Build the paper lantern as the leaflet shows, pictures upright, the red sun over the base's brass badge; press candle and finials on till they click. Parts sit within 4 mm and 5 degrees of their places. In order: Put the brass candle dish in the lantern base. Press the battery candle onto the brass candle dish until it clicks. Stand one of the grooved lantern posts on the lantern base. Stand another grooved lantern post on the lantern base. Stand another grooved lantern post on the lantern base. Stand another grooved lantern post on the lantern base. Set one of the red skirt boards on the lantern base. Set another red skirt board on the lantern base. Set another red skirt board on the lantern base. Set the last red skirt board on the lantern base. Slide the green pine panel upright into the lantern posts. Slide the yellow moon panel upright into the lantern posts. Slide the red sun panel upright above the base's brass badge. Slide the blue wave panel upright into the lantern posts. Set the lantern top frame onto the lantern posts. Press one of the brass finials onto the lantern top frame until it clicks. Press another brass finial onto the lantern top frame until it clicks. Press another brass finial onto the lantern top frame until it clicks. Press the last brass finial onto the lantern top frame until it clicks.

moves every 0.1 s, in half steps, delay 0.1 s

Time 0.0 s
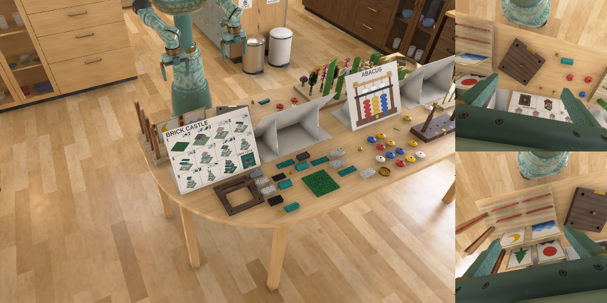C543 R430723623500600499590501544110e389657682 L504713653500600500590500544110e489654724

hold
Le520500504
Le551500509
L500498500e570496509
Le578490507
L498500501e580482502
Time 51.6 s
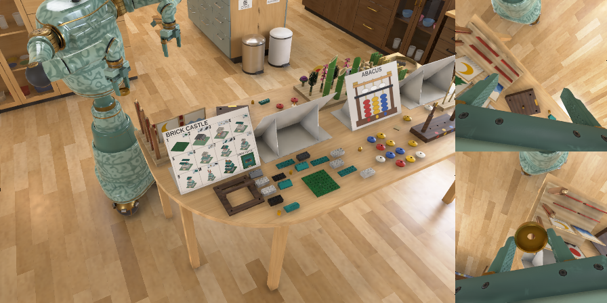C543 R376711575499600500547500588055e317663537 L425710668501600500546500589110e425659741

B498527479
B498524481
B499521484
B499518487
B499516488
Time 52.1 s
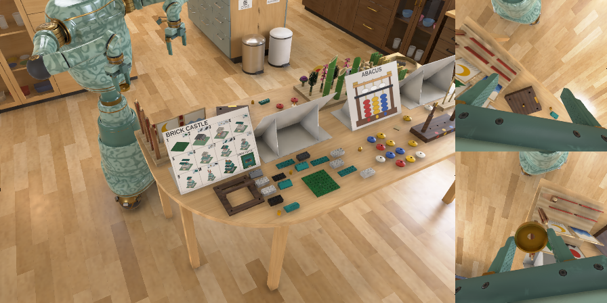C543 R375711583500600500553500585055e314663548 L430710672501600500553500585110e435659744

B499512491
B499509493
B500505496
hold
B501502501
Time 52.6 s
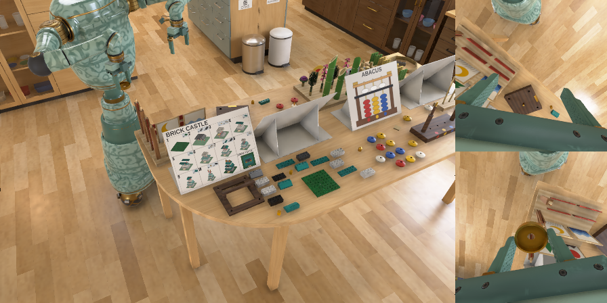C543 R375711586499600500555500583055e313663552 L432710673501600500555500584110e438659745

B503504505
B507507508
B510511512
B513514515
B515516518
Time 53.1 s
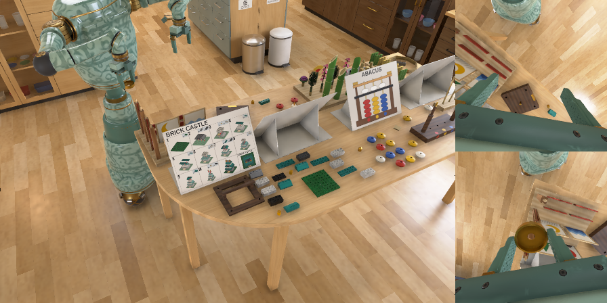C543 R383711589500600500553500585055e323663553 L438710678501600500552500585110e442659751

B518519521
B520522524
B522524525
B524526528
B525528530
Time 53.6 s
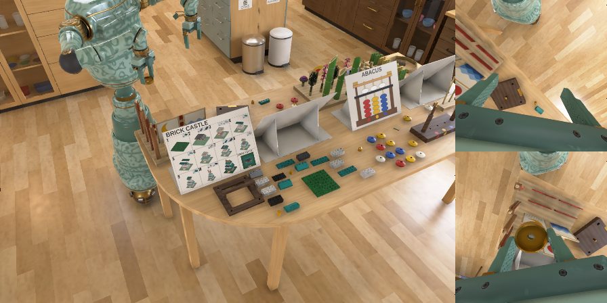C543 R406711598499600500546500589055e351663558 L453710692501600500545500589110e451659766

B526529531
B527530532
B528531533
B527530533
B527530533
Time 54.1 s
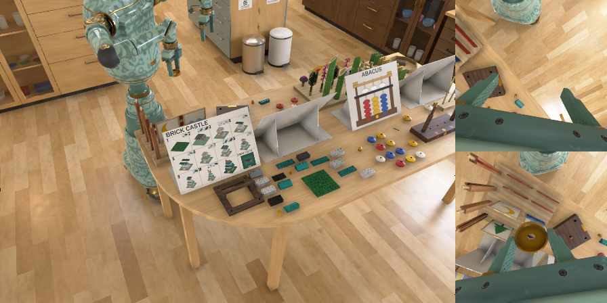C543 R437711616499600500534500594055e387663569 L472710714500600500534500594110e461659788

B527530532
B527530531
B525528530
B524526529
B522524526
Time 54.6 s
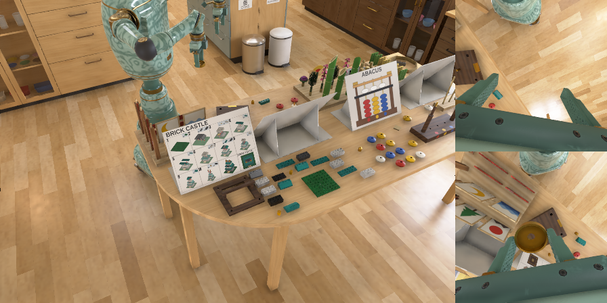C543 R464711636499600500523500597055e420663584 L488711738500600500522500597110e468659809

B520522524
B518520521
B516517518
B513514515
B510511512
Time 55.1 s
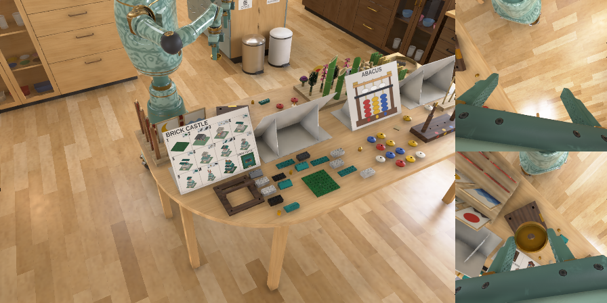C543 R482711652499600500515501599055e441663595 L497711756500600500515500599110e471659824

B507508509
B504504505
hold
hold
hold
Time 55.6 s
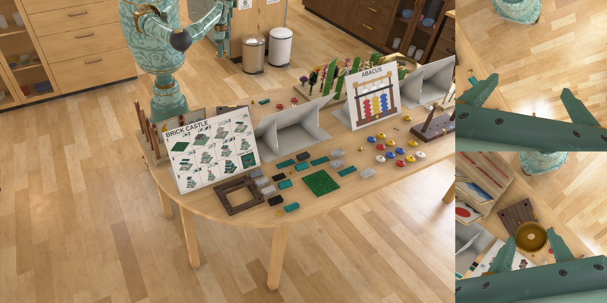C543 R486711656499600500513500599055e445663598 L499710760500600500512500599110e472659827

hold
hold
R506524492
R511554482
R514576472500498500500
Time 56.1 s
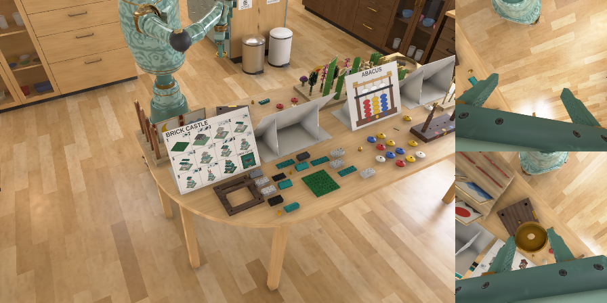C543 R487715655499600500513500599055e444667598 L499710760501600500512500599110e472659827

R518586469
R519592469501498497500
R519594469501498497500
R519594467499498498500
R519592469499498498500
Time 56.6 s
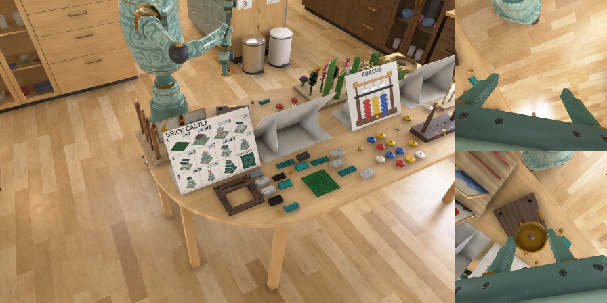C543 R492739647499600500511500599055e441681597 L499710760501600500512500599110e472659827

R518592469
R519594469501498497500
R519592469501496497500
R519594469
R517594474499498498500
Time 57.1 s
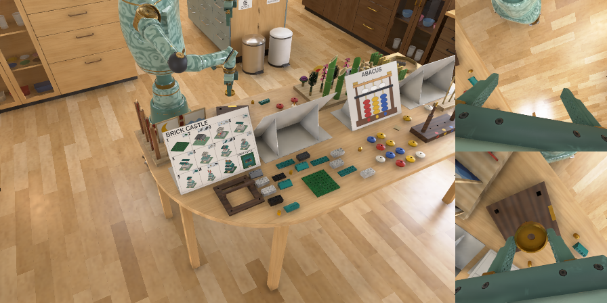C543 R497764638499600501509499600055e439693600 L499710760501600500512500599110e472659827

R512586479499498498500
R507570487499498498500
R503550495
R502524499
R501506502
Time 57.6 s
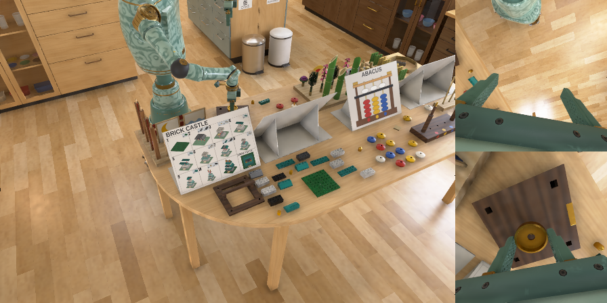C543 R499784634500600501508499600055e440701605 L499710760501600500512500599110e472659827

hold
hold
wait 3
R500496500
hold
hold
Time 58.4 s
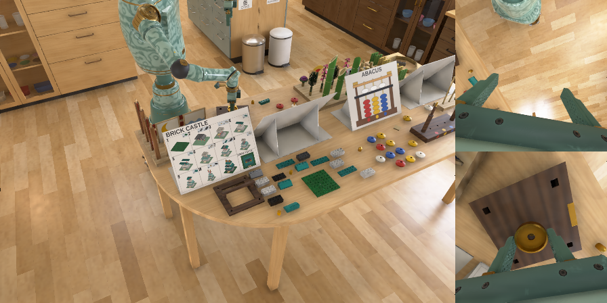C543 R500784634500600501508499600055e440701605 L499710760500600500512500599110e472659827

hold
R500502500
R501506502499500503500
R501508502
R503508501
R503510501
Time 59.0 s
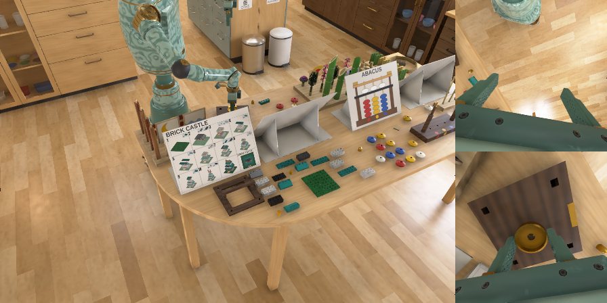C543 R500785634499600500508500600055e441702606 L499710760500600500512500599110e472659827

R501510502
R500510500
R500510500
R500508500
R498508501
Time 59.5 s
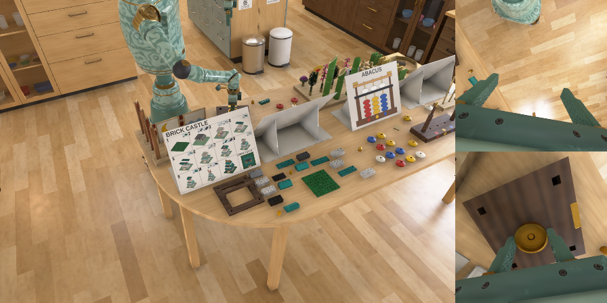C543 R500788635499600500508500600055e441703608 L499710760501600500512500599110e472659827

R498510501
R497510499
R500510500
R500510500
R500510500
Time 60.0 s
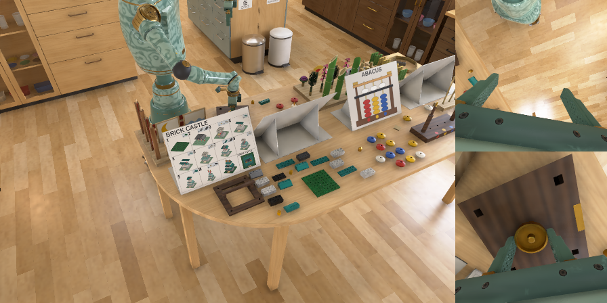C543 R500791635499600500508500600055e442705609 L499710760501600500512500599110e472659827

R500508500
R498508501
R498510501
R500498500
R498498501
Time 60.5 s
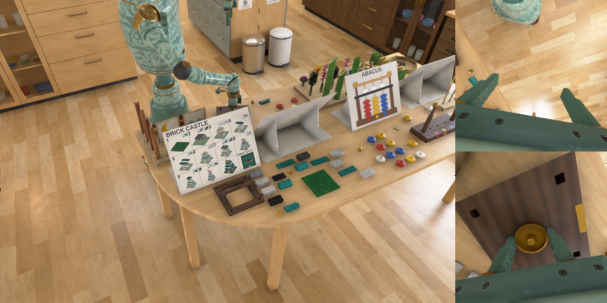C543 R500793635499600500508500600055e442706610 L498710760501600500512500599110e472659827

hold
hold
hold
R500498500
R500498500500500500520
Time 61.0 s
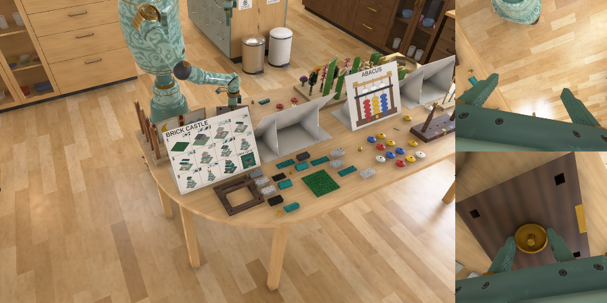C543 R500793635499600500508500600055e442706610 L499710760501600500512500599110e472659827

hold
hold
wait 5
R497500499
hold
hold
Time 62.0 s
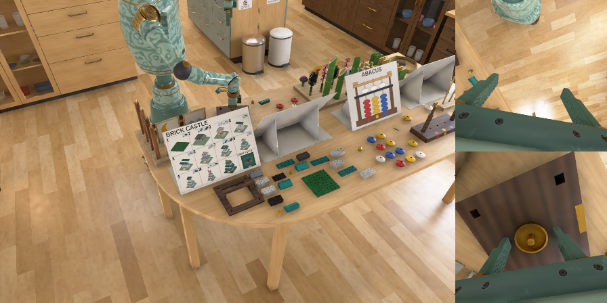C543 R500793634499600500508500600075e441706609 L499710760500600500512500599110e472659827

hold
R501480502
R499456504
R498434507
R493418511
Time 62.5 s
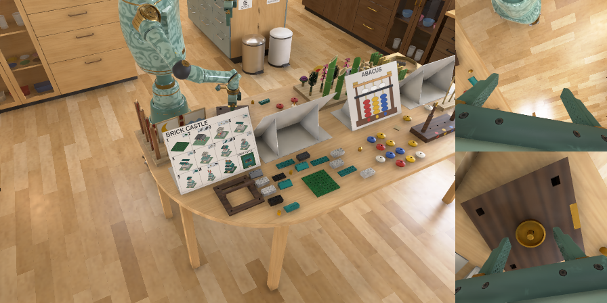C543 R500784635499600500508500600075e441702606 L499710760500600500512500599110e472659827

R486408521
R477406528500502500500
R475406533
R475406533500502500500
R477406533
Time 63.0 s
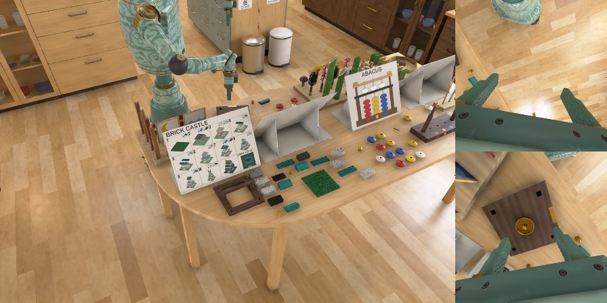C543 R494757643501600500509500600075e439691599 L499710760500600500512500599110e472659827

R475406533501502502500
R475406533
R475404535501502502500
R475406535
R476410531501502502500
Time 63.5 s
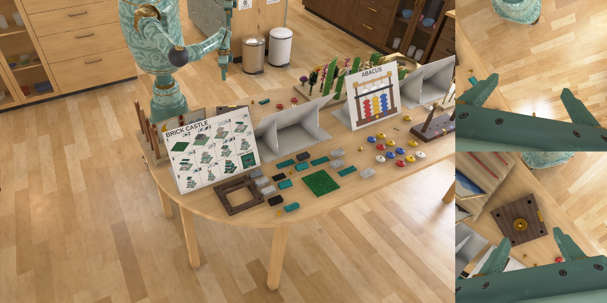C543 R489734651501600500511500599075e442678597 L499710760500600500512500599110e472659827

R481430525
R487450519
R493474511
hold
R498498501500502500500
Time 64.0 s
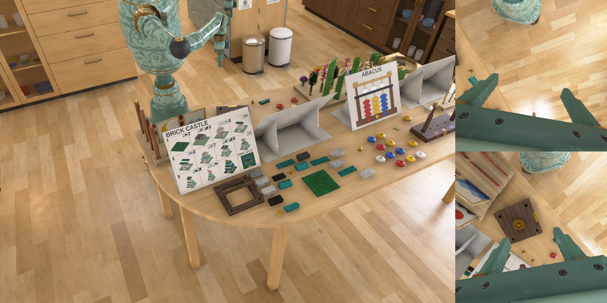C543 R486723655500600500511500599075e444671597 L499710760500600500512500599110e472659827

hold
R500500500500500500500
R500500500
hold
B501502496
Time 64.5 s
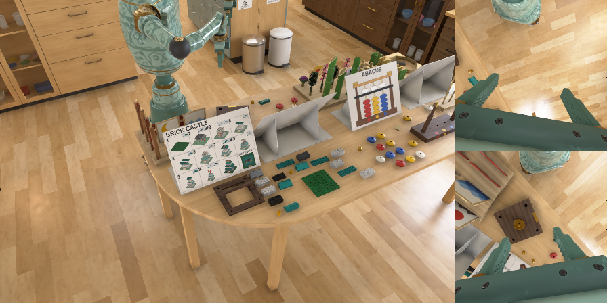C543 R486723655500600500512500599075e444671597 L499710760501600500512500599110e472659827

B503505488
B505508480
B508511472
B510514464
B512517456
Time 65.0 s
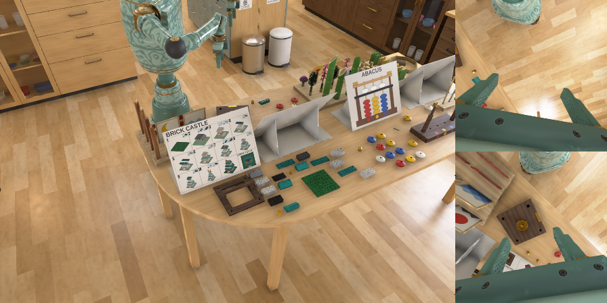C543 R484723652500600500520500598075e437671598 L506710755501600500521500598110e485659824

B514520449
B516523442
B518525436
B519527431
B520529426
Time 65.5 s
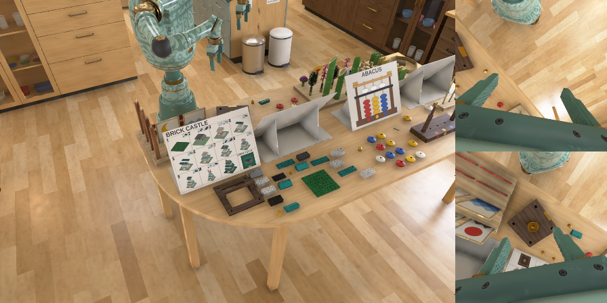C543 R477723644500600500541500591075e420671602 L522710740501600500542500591110e517659812

B522530423
B523531421
B523531419
B524532416
B524532416
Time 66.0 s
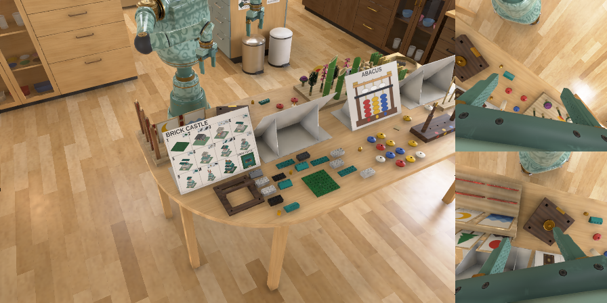C543 R466723637500600500567500574075e398671613 L537710715500600500567500574110e554659785

B523532418
B522531420
B522530422
B522529425
B520528429
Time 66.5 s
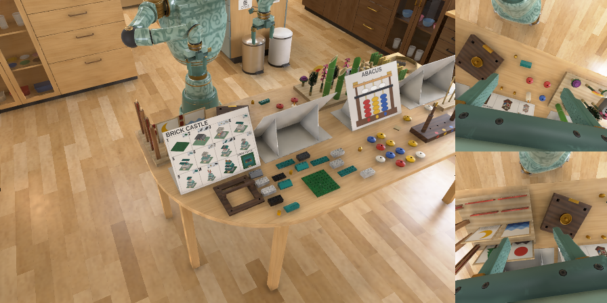C543 R453723632500600500586500551075e382671630 L544710686500600500586500551110e581659748

B518526434
B517524439
B515521446
B513519452
B511516460
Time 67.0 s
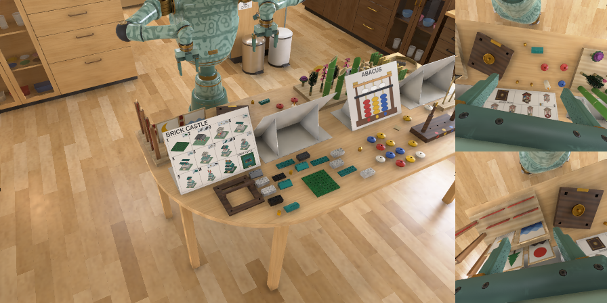C543 R444723632500600500595500531075e373671645 L544710664500600500595500531110e593659717

B509513468
B506510476
B504506484
hold
hold
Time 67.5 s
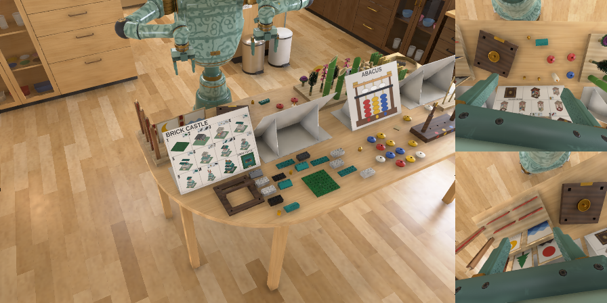C543 R440723632500600500597500524075e371671651 L543710657500600500597500523110e596659705

hold
hold
hold
hold
hold
L518522498500492500460
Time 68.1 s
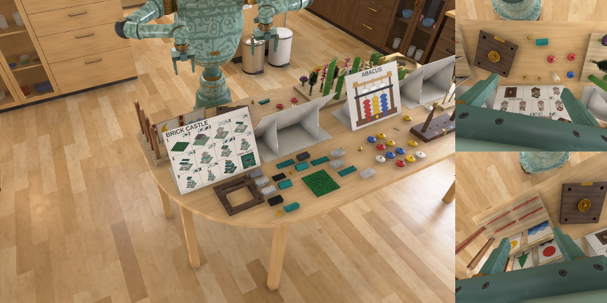C543 R440723632500600500597500524075e371671651 L543710657500600500597500523110e596659706

L540546494500484500460
L555564489500478500460
L565574486500476500478
L567578487500474500500
L567578487498472501500
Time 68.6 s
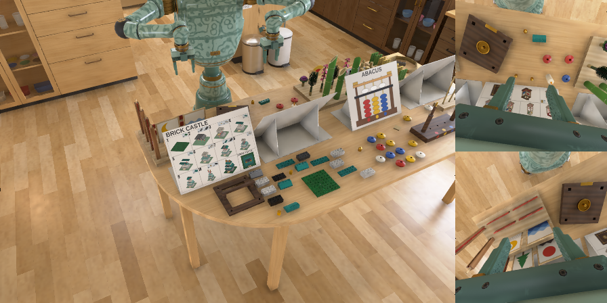C543 R440723632500600500597500524075e371671651 L556726654500600500592500540055e600669712

L569578486498472501500
L571580486498474501500
L569580486499474498500
L567580485499472498500
L565580486497472499500
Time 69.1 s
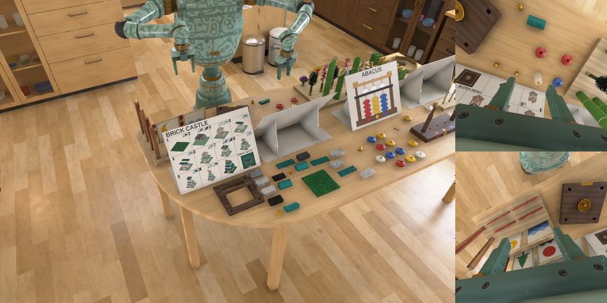C543 R440723632500600500597500524075e371671651 L574747650500600501579499562055e600678715

L563582486498474501500
L551588490498472501500
L535588491497472499500
L517574495497476499500
L506554498497482499500
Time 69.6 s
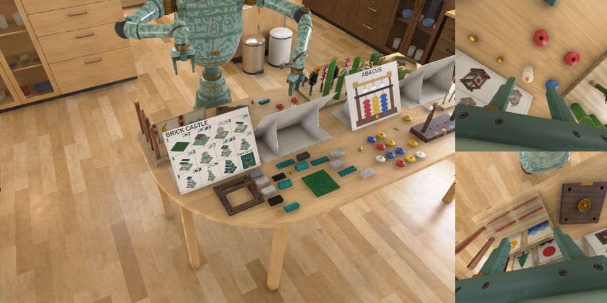C543 R440723632500600500597500524075e371671651 L588771647500600501561500579055e597688713

L500528500
L500508500
L500500500500500500500
hold
hold
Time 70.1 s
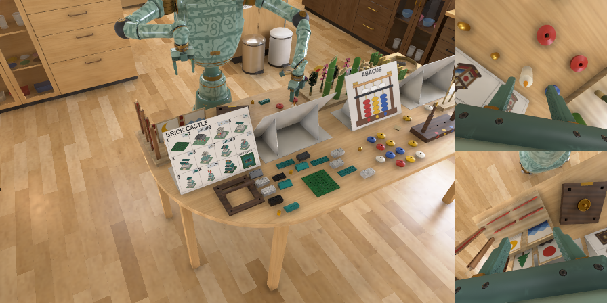C543 R440723632500600500597500524075e371671651 L588776647500600500556500583055e596690712

hold
hold
L503514491
L507530481
L503540484
L501542491
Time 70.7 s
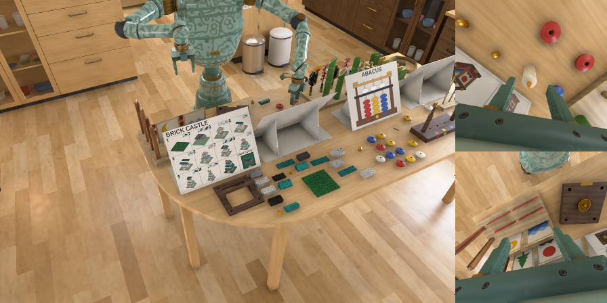C543 R440723632500600500597500524075e371671651 L589782644500600500556500583055e592694709

L499544498
L500542500
L500538500
L500532500
L500518500
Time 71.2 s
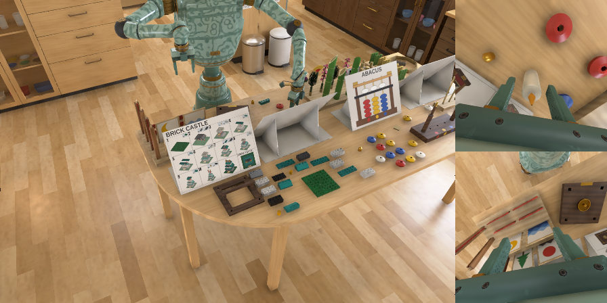C543 R440723632500600500597500524075e371671651 L589793644500600500556500583055e587700706

L501504502
hold
L501500502500498500460
L500500500500498500460
L498498501500500500460
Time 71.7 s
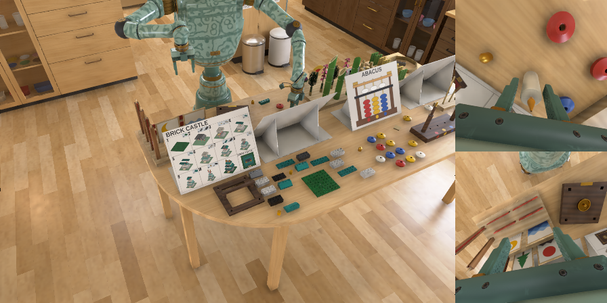C543 R440723632500600500597500524075e371671651 L589793644500600500555500583029e587700705

L500498500500500500490
L500498500500500500490
L498498501500500500490
hold
L500500500
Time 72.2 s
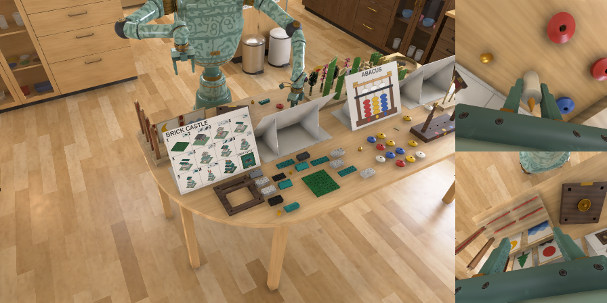C543 R440723632500600500597500524075e371671651 L589793644500600500555500583029e587700706

hold
hold
hold
L501468502
L501434502
L503406501e540444521
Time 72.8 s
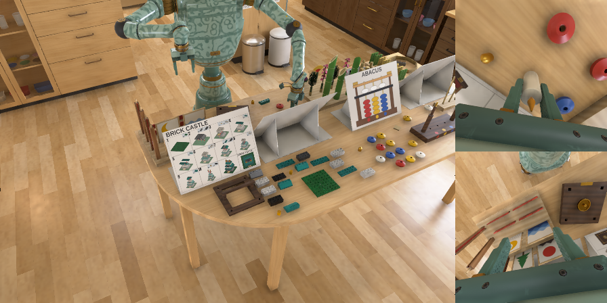C543 R440723632500600500597500524075e371671651 L589789644500600500555500583029e590697707

L499396503e537438518
L484394501
L462406499
L432438497
L406474494500502500500
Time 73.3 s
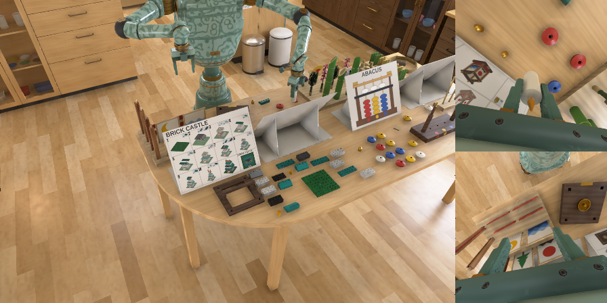C543 R440723632500600500597500524075e371671651 L584764644500600499555500583029e596684710

L390496491
L391506493
L391508493
L391508493
L393508494
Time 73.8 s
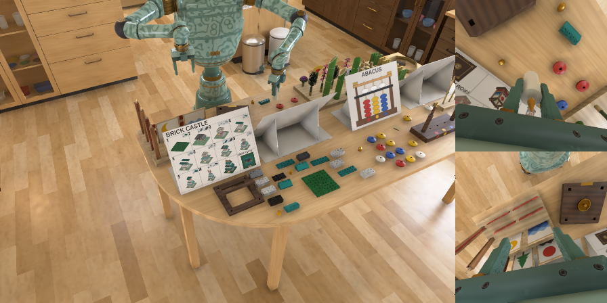C543 R440723632500600500597500524075e371671651 L554764642500600500556500583029e589687699

L393508494
L389508493
L391508493
L393508492
L393508494
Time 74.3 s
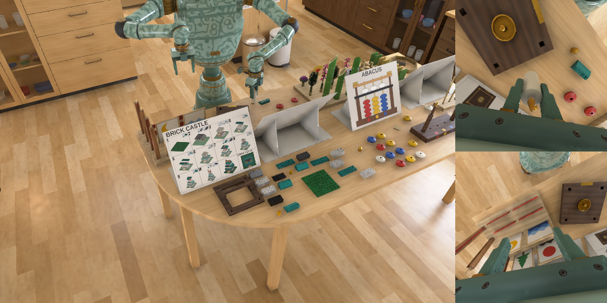C543 R440723632500600500597500524075e371671651 L525767640500600500556500583029e573691686

L395516493
L408526494
L440536496
L472540498498500501500
L494526500
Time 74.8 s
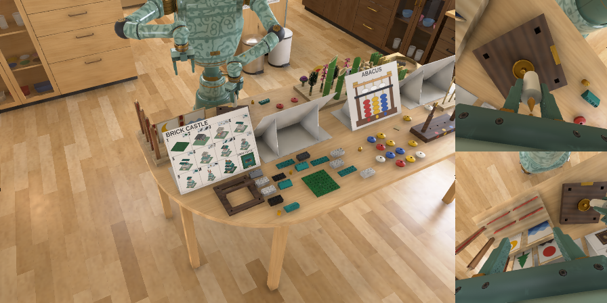C543 R440723632500600500597500524075e371671651 L503774638500600500556500583029e557697680

hold
hold
hold
hold
hold
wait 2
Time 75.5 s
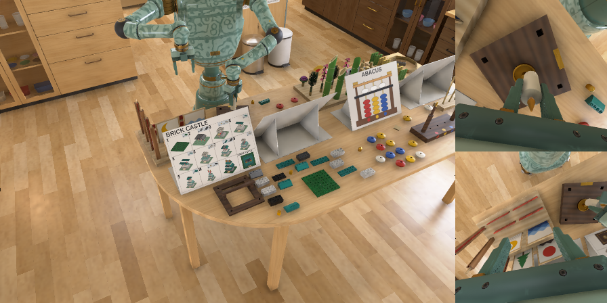C543 R440723632500600500597500524075e371671651 L502776638500600499556501583029e557698680

hold
L501500497
L500502494
L499502492501500502500
L499504492
L499504492
L499504490
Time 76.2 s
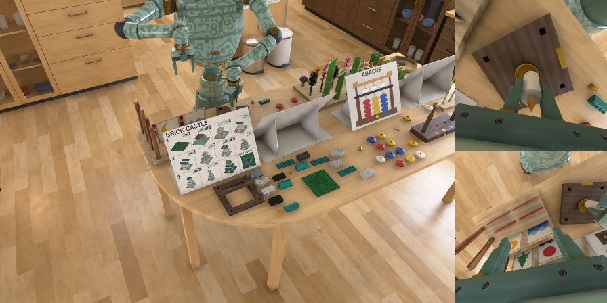C543 R440723632500600500597500524075e371671651 L502777636499600500556501583029e555699680

L499504490
L499504492
L500506494
L501508497
L500508500
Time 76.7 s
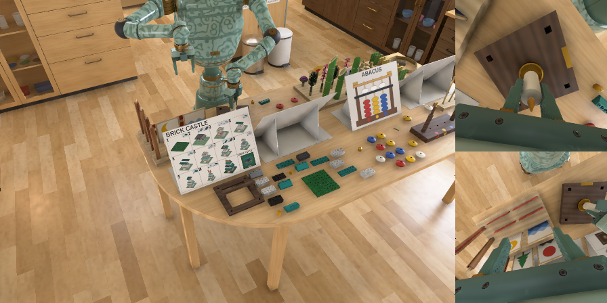C543 R440723632500600500597500524075e371671651 L502779634499600500556501583029e553700680

L498508501
L500510500
L501510502
L501508502
L500508500
